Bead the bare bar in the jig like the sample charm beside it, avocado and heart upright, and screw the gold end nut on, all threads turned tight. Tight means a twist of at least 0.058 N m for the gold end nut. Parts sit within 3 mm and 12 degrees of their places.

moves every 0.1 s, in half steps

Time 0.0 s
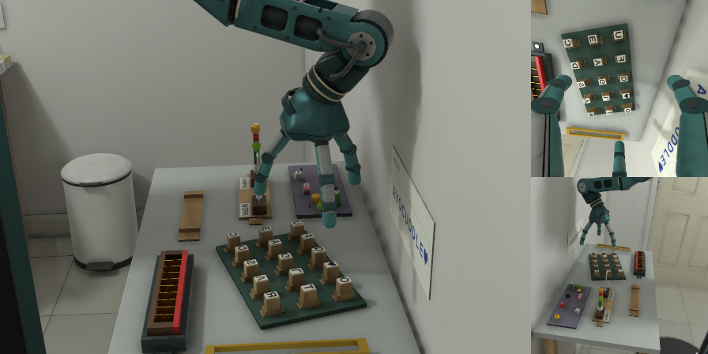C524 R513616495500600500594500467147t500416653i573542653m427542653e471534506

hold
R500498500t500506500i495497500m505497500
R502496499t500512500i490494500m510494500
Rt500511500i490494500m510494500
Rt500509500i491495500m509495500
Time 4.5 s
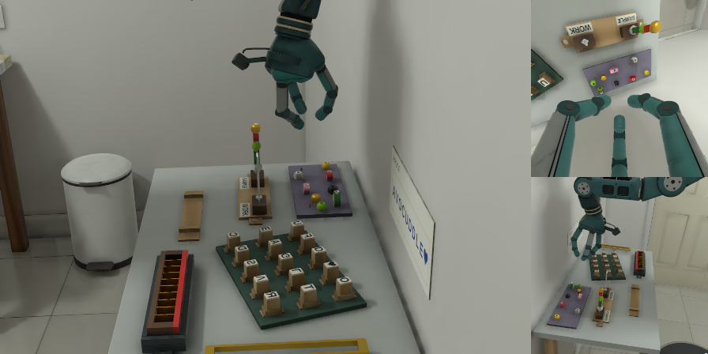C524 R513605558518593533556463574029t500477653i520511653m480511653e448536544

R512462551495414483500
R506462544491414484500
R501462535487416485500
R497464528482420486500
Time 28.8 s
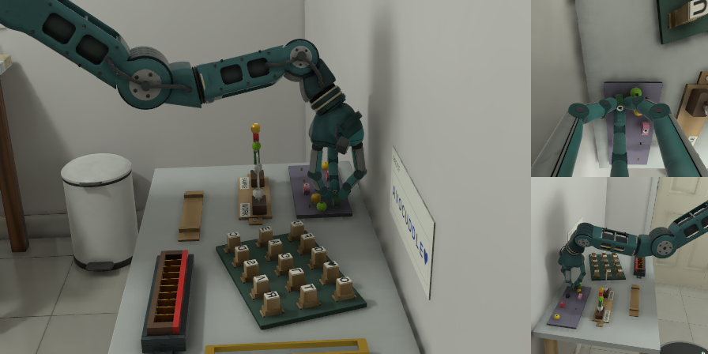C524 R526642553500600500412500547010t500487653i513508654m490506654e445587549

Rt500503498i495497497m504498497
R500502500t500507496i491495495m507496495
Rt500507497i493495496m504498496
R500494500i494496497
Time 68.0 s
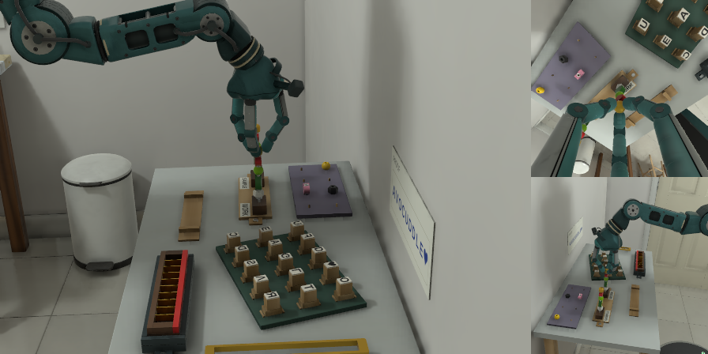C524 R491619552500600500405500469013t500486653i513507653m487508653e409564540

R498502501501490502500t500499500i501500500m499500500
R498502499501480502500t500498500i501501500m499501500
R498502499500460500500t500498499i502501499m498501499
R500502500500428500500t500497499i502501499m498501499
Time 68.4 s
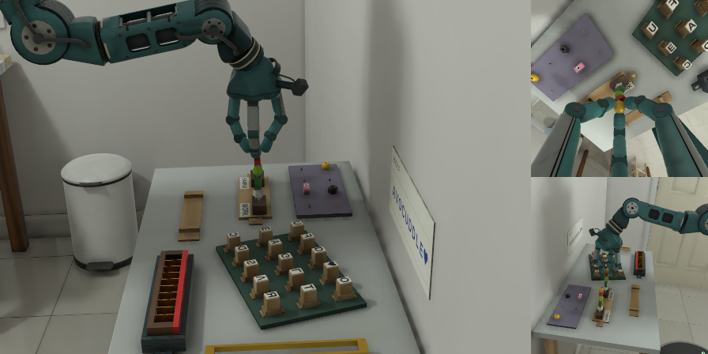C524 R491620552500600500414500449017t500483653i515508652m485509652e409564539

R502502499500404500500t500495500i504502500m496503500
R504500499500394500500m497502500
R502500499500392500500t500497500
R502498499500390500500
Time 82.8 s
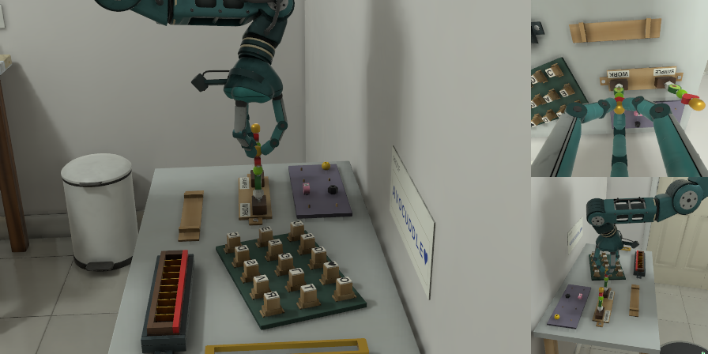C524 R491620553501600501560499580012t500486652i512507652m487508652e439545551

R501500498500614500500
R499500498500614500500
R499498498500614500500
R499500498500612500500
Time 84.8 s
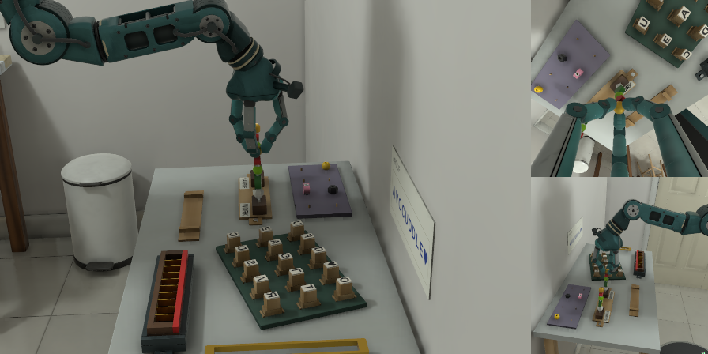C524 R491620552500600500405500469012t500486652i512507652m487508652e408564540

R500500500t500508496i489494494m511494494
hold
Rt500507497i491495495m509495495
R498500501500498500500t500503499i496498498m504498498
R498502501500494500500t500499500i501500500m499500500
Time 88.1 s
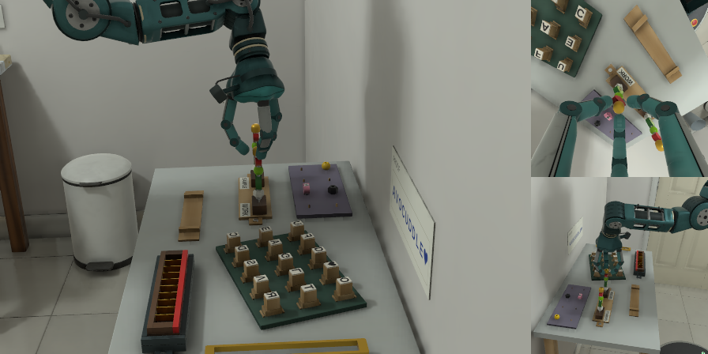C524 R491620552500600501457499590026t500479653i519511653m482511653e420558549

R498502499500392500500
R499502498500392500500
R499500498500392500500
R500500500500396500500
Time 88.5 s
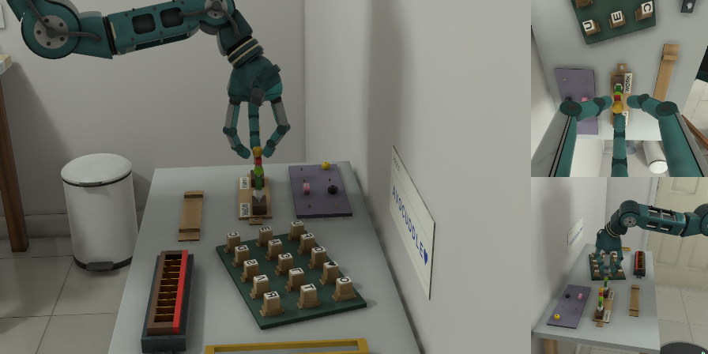C524 R490620552499600500406499534026t500479653i519511653m482511653e410563544

R502500499501430498500
hold
hold
R500500500500500500500
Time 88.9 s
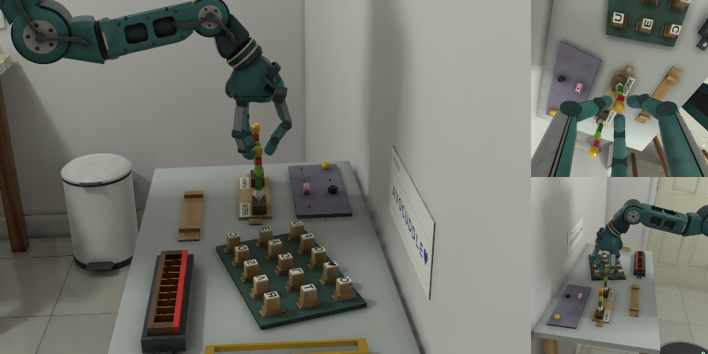C524 R491620552500600500400500504026t500479653i519511653m482511653e408564542

hold
hold
Rt500503500i498499500m502499500
R499500498498502501500t500505500i495497500m505497500
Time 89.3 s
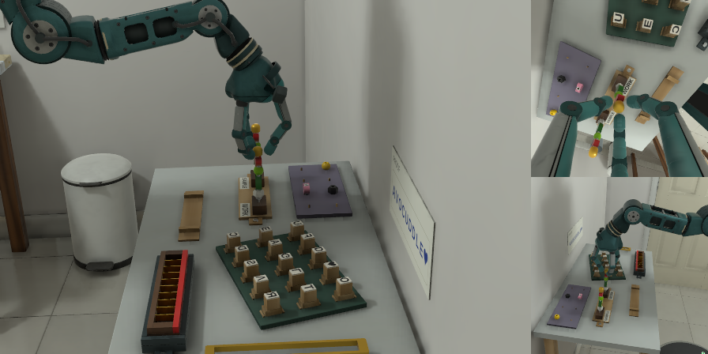C524 R491620552500600500400500504024t500480653i518510653m482510653e408564542

Rt500505500
R498500501500502500500t500505500i495497500m505497500
R499500502501504502500t500505500i495497500m505497500
Rt500501499i499499499m501499499
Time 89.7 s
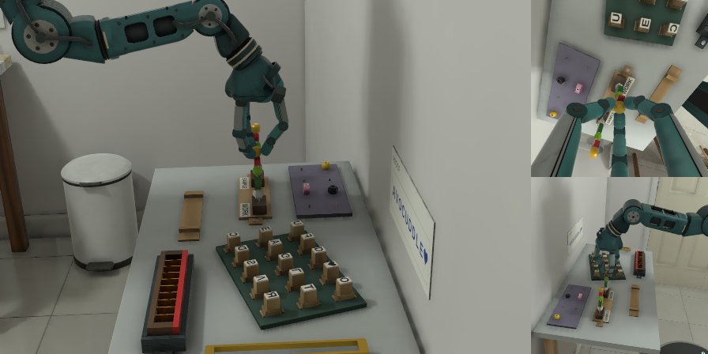C524 R491620552499600500400499506015t500485653i514508654m486508654e408564542

R500500500500504500500t500505497i493496496m507496496
R500502500500508500500t500510495i487492492m514492492
R502500499500526500500t500514493i483490489m517490489
R500500500500548500500i484491490
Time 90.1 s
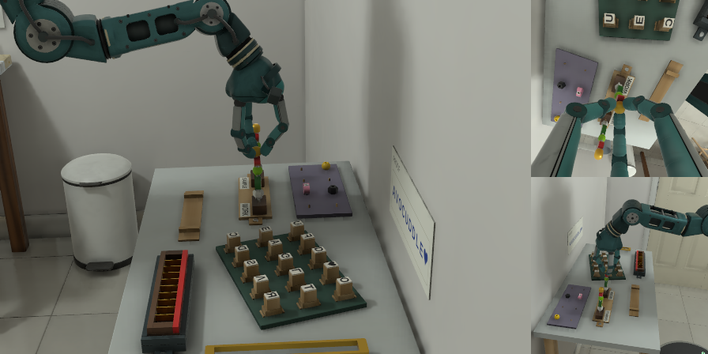C524 R491620552499600500402499519012t500486652i513507652m487507652e409564542

R500500500500578500500m516491490
R500498500500600500500t500512494
R501500502500612500500
R502500501500614500500
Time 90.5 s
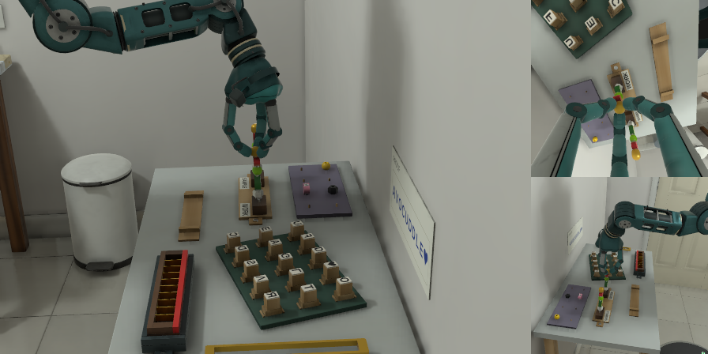C524 R490620552500600501438499578012t500486652i513507652m488507652e415561547

R502498501498614501500
R502498499498614501500
R502498499500612500500
R500500500500614500500
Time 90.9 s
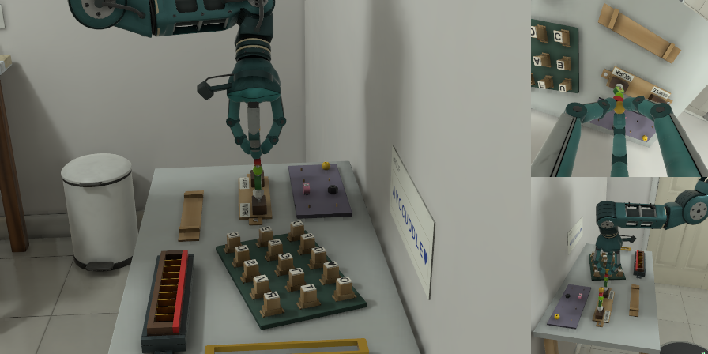C524 R491620552501600501514499599012t500486652i513507652m488507652e428553551

R500500500500614500500
R500498500500612500500
R501498498501612502500
R501498498501614502500
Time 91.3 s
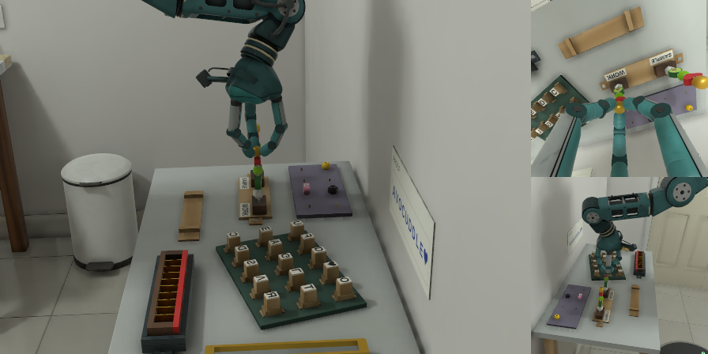C524 R491620552501600501581499558012t500486652i513507652m488507652e442542551

R499498498500614500500
R499500498500614500500
R499500498500614500500
R499500498500614500500
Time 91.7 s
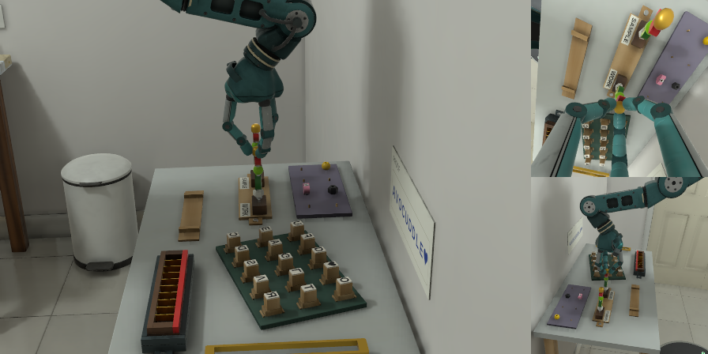C524 R491620552501600499598499481012t500486652i512507652m488507652e447537544

R498500501502614499500
R498500501502612499500
R498500499500612500500
R499500498500614500500
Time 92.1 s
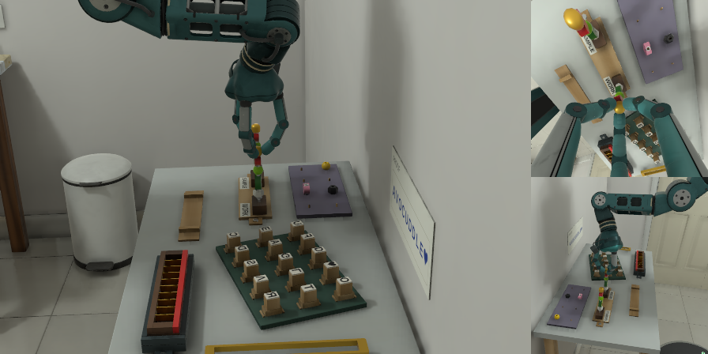C524 R491620552500600499554499416012t500486652i512507652m488507652e437548538

R498500501502614499500
R498500501502614499500
R498500501500612500500
R498500501500612500500
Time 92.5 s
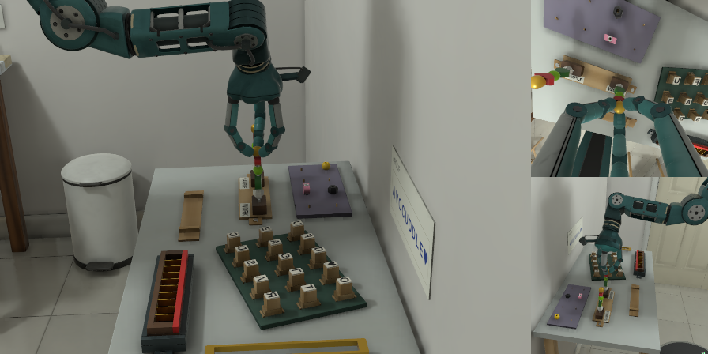C524 R491620552500600499476499403012t500486652i512507652m488507652e423558536

R498500501500614500500
R498500501500614500500
R498500501500610500500
R498500501499604498500
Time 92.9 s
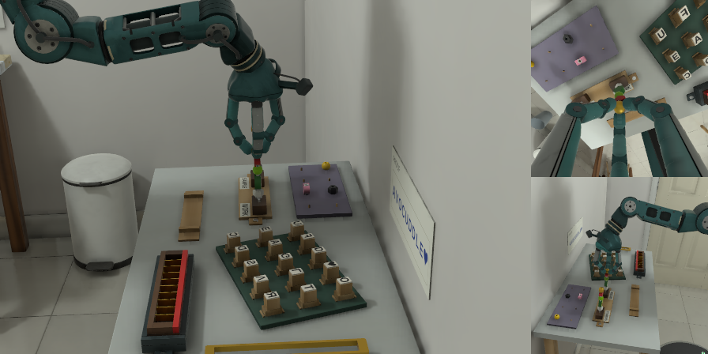C524 R491620552499600500414499449012t500486652i512507652m488507652e411563539

R501500502499570498500
hold
hold
hold
Rt500507497i492495496m508495496
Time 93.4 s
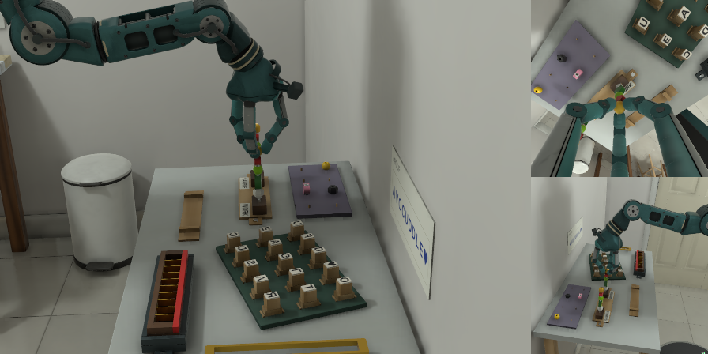C524 R491620552500600500405500469012t500486652i513507652m488507652e408564540

R500500500500496500500t500501500i499499500m501499500
R500502500500486500500t500499500i501500500m499500500
R499502498500470500500t500498500i501501500m499501500
R499502498499440502500t500498499i501501499m499501499
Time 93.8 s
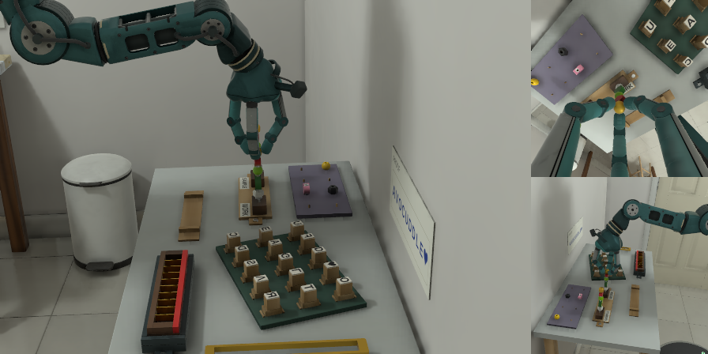C524 R491620552500600500411500455016t500483653i514508653m486508653e409564539

R499500498499410502500t500498499i502501499m498501499
R502500499500394500500t500496500i503502500m497502500
R502500499502392499500t500497500
R502500501502392499500
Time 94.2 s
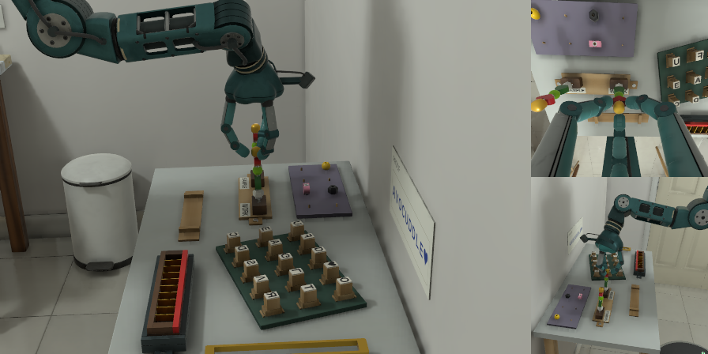C524 R491621552500600499465499406023t500480652i517510652m483510652e417561537

R502498499502392499500t500499500
R500498500500392500500i501501500m499501500
R502498499500392500500
R502500501501392502500
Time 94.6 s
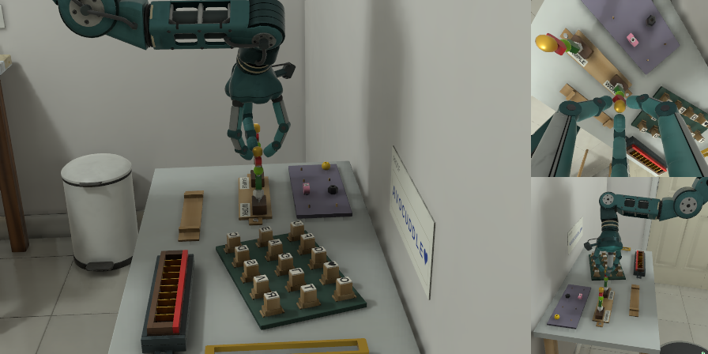C524 R491620552501600499540499408025t500479652i518510652m482510652e430553537

R501500502501392502500
R501500502500392500500
R500500500500392500500
R500498500500392500500
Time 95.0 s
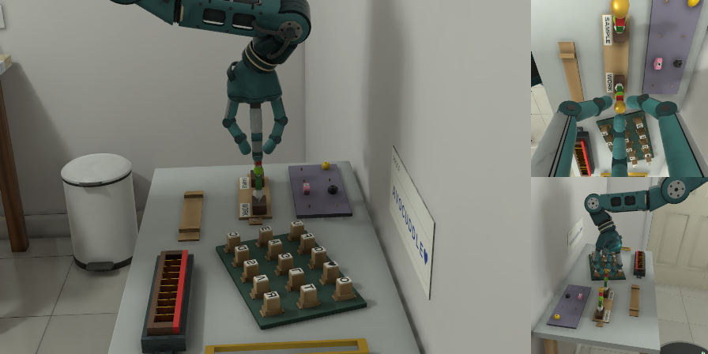C524 R491621552501600500593499462025t500479652i518510652m482511652e444542541

R499498502500392500500
R499500502500392500500
R501500502500392500500
R500498500498390501500
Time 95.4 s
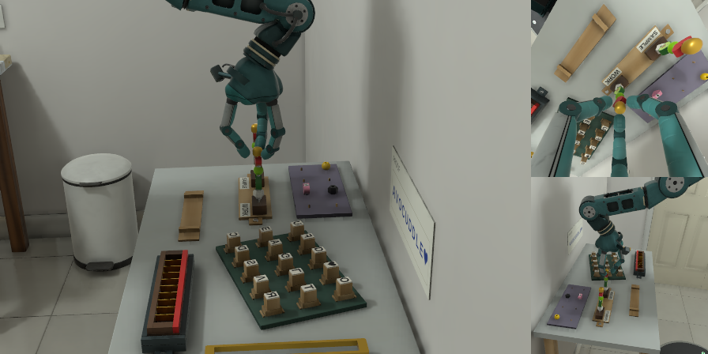C524 R491620552501600501592499538025t500479652i518510652m482511652e447536548

R498500501498392501500
R498500501500392500500
R498500501500392500500
R498500499500392500500
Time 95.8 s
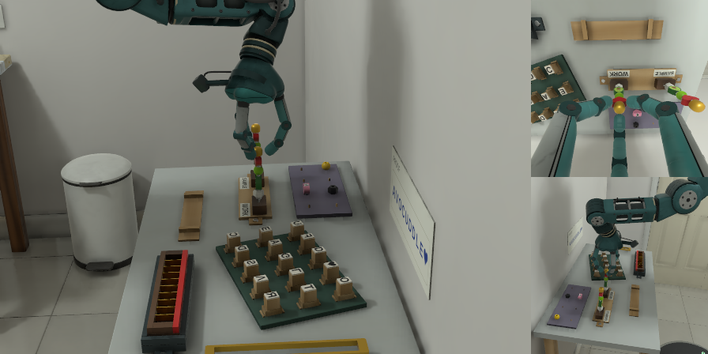C524 R491620552500600501539499592025t500479652i518510652m482511652e437546551

R498502501498392501500
R500500500499392498500
R498500501499392498500
R498500499500392500500
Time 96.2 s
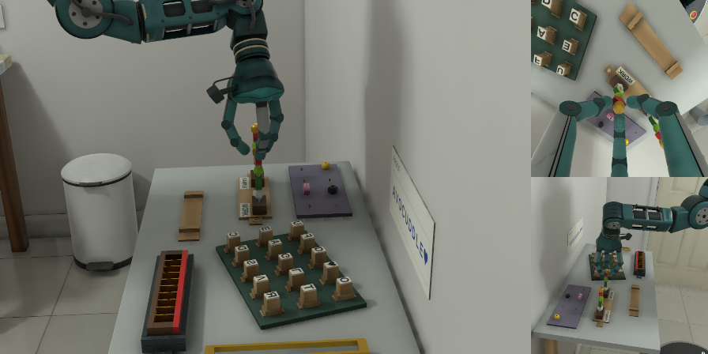C524 R491620552500600501464499593025t500479652i518510652m482511652e423557550

R498500499500392500500
R499500498500392500500
R499502498500392500500
R500502500500392500500
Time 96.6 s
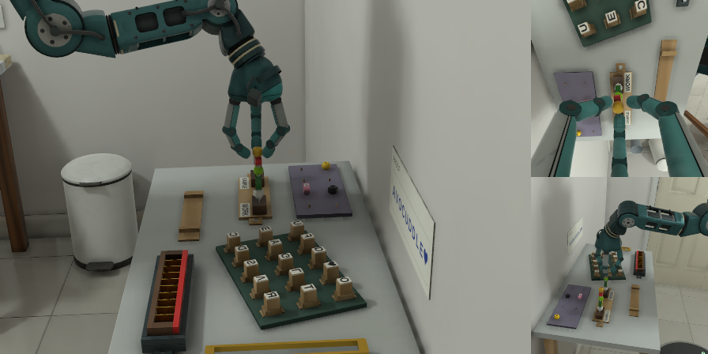C524 R491620552499600500409499541025t500479652i518510652m482511652e412563545

R499500498499400498500
R501498498501436498500
R501500498501474498500
R500500500
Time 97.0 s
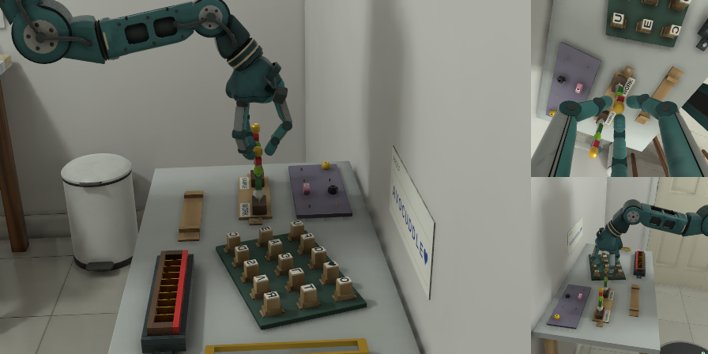C524 R491620552500600500400500504025t500479652i518510652m482511652e408564542

hold
Rt500502500i498499500m502499500
Rt500504500i496498500m504498500
R500500500498502501500t500504500
Rt500504500i496498500m504498500
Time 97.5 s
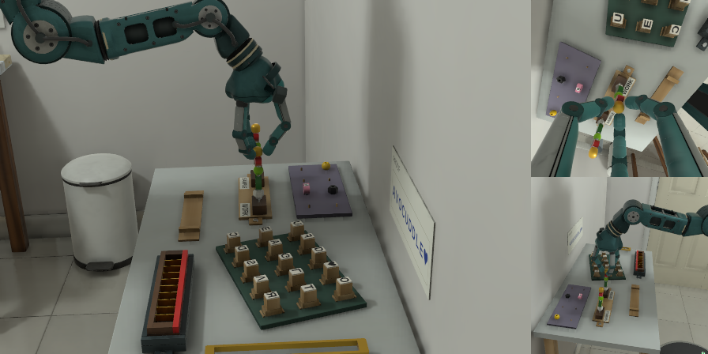C524 R491620552500600500400500504019t500482652i515509652m484509652e408564542

R500500500500502500500t500504500i496498500m504497500
R498502501501502502500t500504500i496498500m504497500
R498502501501504502500t500502499i497498498m503498498
R500500500500504500500t500506497i491495495m509495495
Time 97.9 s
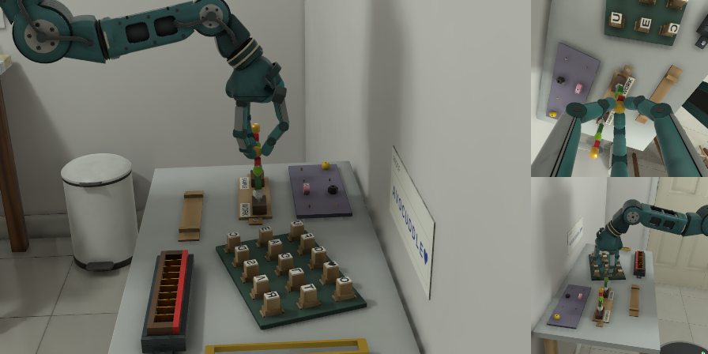C524 R491620552499600500400499506015t500484653i514508653m486508653e409564542

R500502500500508500500t500511494i485492491m515491490
R500500500500526500500t500512494i484491491m516491490
R500500500500548500500t500512494
R500500500500578500500
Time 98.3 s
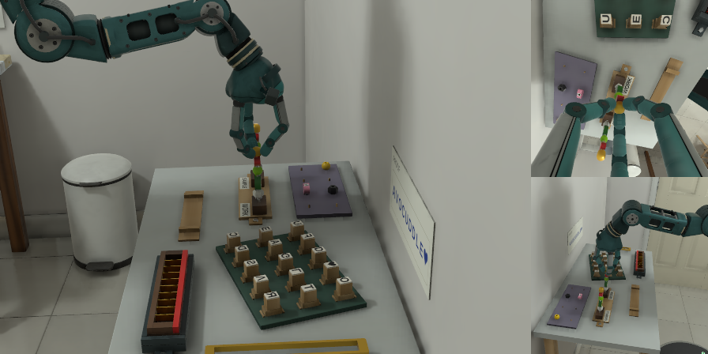C524 R491620552499600500403499524012t500485652i512507652m487507652e409564543

R500500500500600500500
R502500501500610500500
R502500501500612500500
R502500501498612501500
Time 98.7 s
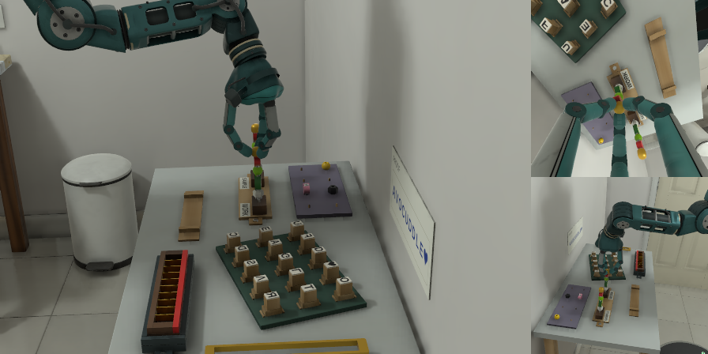C524 R491620552500600501445499584012t500485652i512507652m487507652e418560548

R502500499498612501500
R500498500500612500500
R500498500500612500500
R502500499500612500500
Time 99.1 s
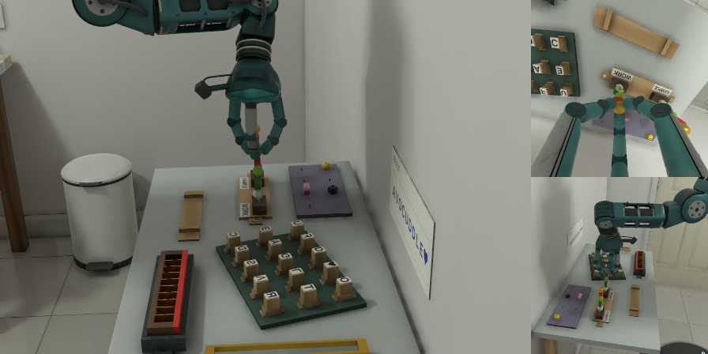C524 R491620552500600501522499598012t500485652i512507652m487507652e432551551

R502500499500612500500
R499498498501612502500
R499498498501612502500
R499500498500612500500
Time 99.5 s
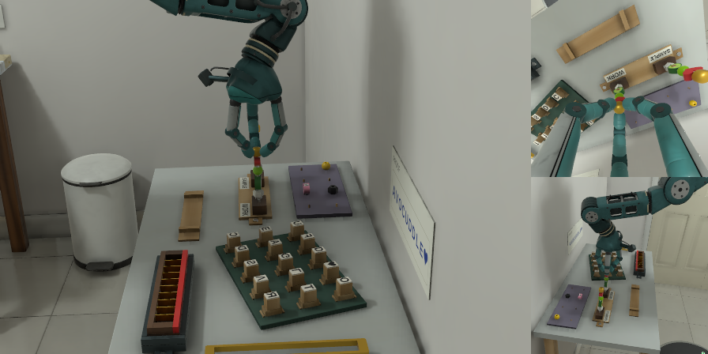C524 R491620552500600501585499552012t500485652i512507652m487507652e445539550

R499500498500612500500
R499500498500612500500
R500498500500612500500
R500500500500612500500
